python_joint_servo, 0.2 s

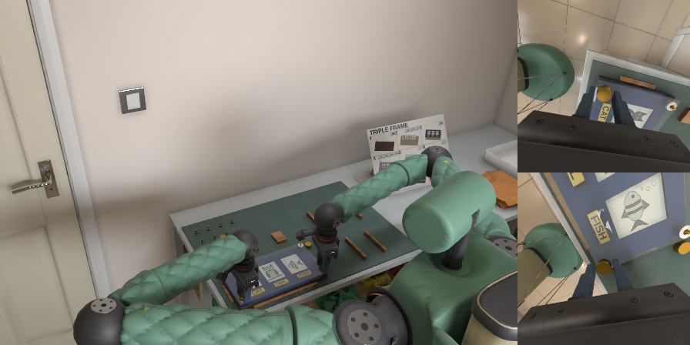R joints 91 31 -96 131 -94 85 -159, 513 8 62, 0 0 -100, 98 -20 0, 32. L joints 114 69 -123 138 88 -77 159, 516 304 62, 0 0 -100, 100 3 0, 32. Torso joints 495. Base. Camera -443 774 1188, 75 -40 -53, -47 -88 1
right.servo_j([1.580, 0.546, -1.671, 2.283, -1.634, 1.491, -2.772])
right.gripper.move(0.032)
left.servo_j([1.993, 1.198, -2.142, 2.407, 1.535, -1.343, 2.768])
left.gripper.move(0.032)
torso.move(0.495)
base.move(0.000, 0.000, 0.000)

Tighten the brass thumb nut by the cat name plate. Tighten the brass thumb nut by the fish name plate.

right.servo_j([1.566, 0.546, -1.660, 2.283, -1.640, 1.502, -2.292])
right.gripper.move(0.019)
left.servo_j([1.998, 1.198, -2.149, 2.408, 1.536, -1.340, 2.288])
left.gripper.move(0.020)
torso.move(0.496)
